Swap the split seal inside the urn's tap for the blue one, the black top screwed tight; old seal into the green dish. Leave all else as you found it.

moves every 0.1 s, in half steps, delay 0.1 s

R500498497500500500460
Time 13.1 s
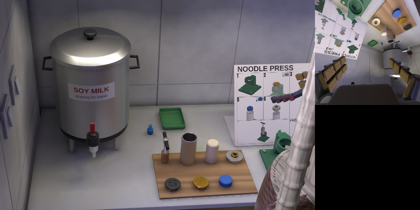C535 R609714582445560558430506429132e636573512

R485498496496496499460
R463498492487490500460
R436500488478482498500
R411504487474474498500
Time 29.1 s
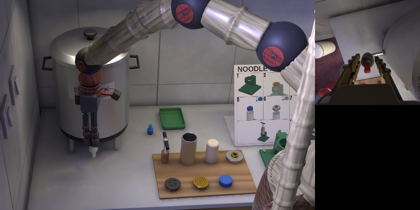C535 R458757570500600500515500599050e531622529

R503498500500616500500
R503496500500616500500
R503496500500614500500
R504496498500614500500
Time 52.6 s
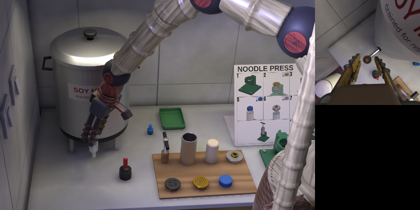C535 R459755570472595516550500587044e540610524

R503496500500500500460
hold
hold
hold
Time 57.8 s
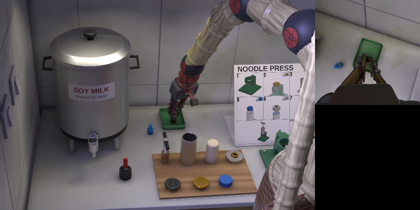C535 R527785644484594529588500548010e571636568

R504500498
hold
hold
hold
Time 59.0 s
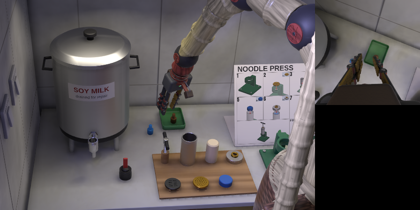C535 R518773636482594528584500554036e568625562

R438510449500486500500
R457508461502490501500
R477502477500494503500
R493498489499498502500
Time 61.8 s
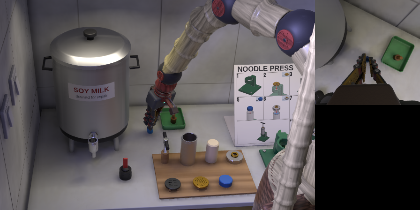C535 R505783626480595526579500561009e558633559

R503408480500498500500
R497414452500494500500
R493430421498490499500
R492446403498490499500
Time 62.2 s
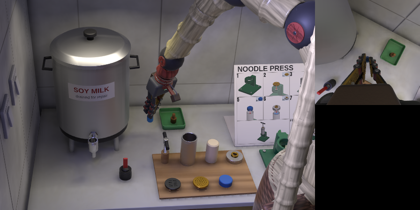C535 R505765619479594526577500563009e560618553

R491452397498488499500
R493454398498488499500
R492452400497486500500
R489454397497486500500
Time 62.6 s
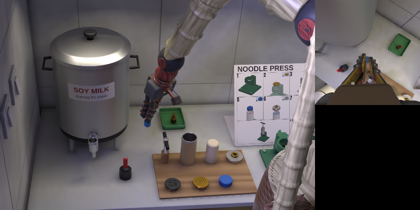C535 R502755598477594524572500570009e560604541

R484456397498484499500
R473458398498482499500
R460460405498482499500
R439466419498482499500
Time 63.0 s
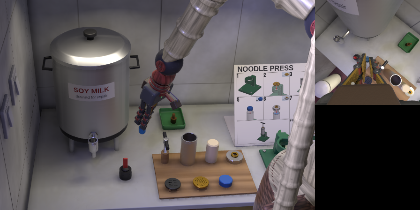C535 R498746576475594521563500578009e560593528

R420476437499482502500
R403492468499486502500
R395504495497488500500
R396508510499492502500
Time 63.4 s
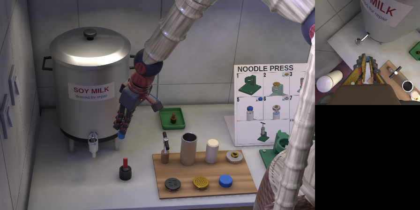C535 R480743566473595518554499584009e554593520

R406510513500494503500
R430506512500496503500
R454500507500496503500
R479496501
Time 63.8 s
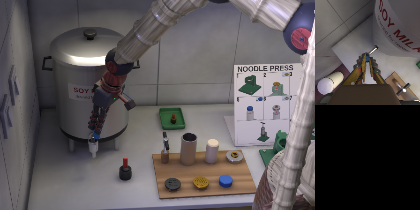C535 R461746569473595516550500586009e544602522

R496496499
hold
hold
hold
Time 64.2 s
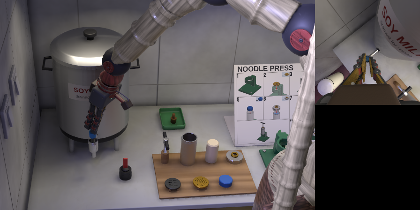C535 R459746569472595516550500587009e543604522

hold
R503508500
R503516500
R503522500
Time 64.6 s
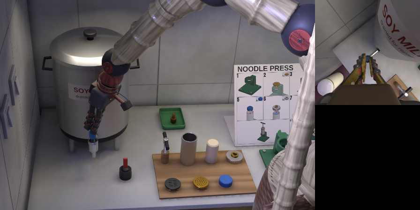C535 R459748569472595516550500587009e542605522

R503518500
R504520498
R504522498
R504532498
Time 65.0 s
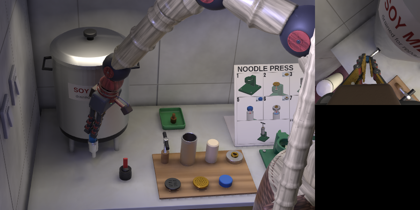C535 R459751569471594516550500587009e541607523

R500526500
R500506500
R504500498
hold
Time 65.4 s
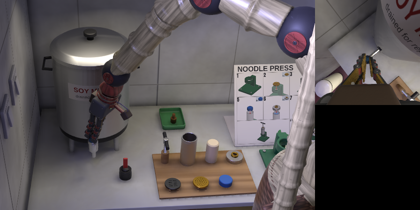C535 R459756570472595516550500587009e540611524

hold
R503500500500500500540
R504500498500500500540
R504500498500500500540
R504500498500500500540
R504500498500500500540
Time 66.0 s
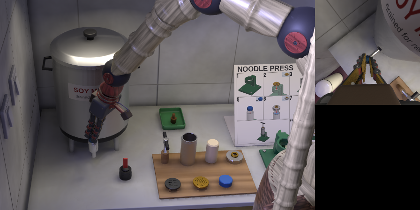C535 R459756570472595516550500587009e540611524

R503498500500500500540
R503494500502500501540
R502494497502500501539
hold
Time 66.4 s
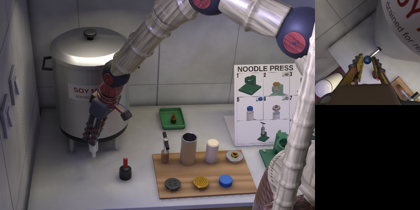C535 R459756570472595516550500587034e539611524

hold
R503496500
hold
R503486500500498500500
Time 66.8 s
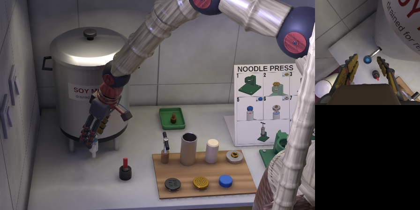C535 R459756569472594516550500587064e539611524

R503466500498496499500
R517454498499482494500
R545454494500464487500
R570470491500448480500
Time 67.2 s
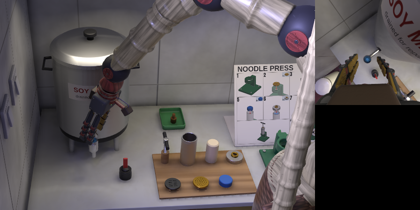C535 R460751569472595514544499590064e542607523

R581488490498438476500
R580516491497434475500
R572544492497434475500
R556566493498442476500
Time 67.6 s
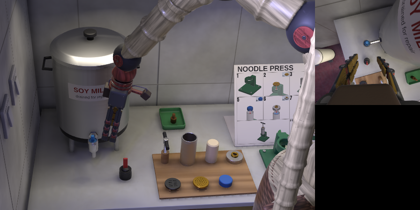C535 R476749568484599505503496600064e547603526

R536576495499452482500
R521570496500464487500
R515552497500476490500
R510528497501486496500
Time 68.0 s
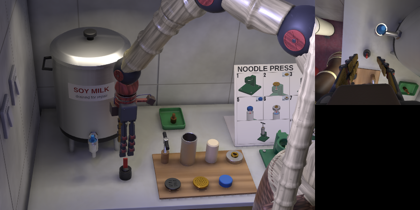C535 R484764567497600500466499594064e542614530

R507508498501494498500
hold
hold
R501498498
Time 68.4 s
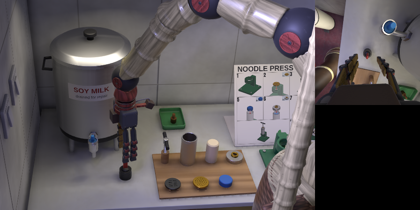C535 R485768567500600500460500592064e540617531

hold
hold
hold
R501498498
